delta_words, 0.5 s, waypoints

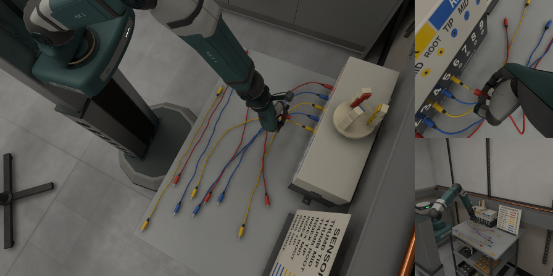R 136 857 346, 64 66 40, -24 67 -70, 1, tips 19 35 106, 19 56 107, 7 45 63. Base. Camera 945, -13 94 31, 99 13 0

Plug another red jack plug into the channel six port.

R right 34 down 49 near 52 tipaway 3 cw 10 tipleft 2 close 1t502519489i504483488m500500499 B500500500
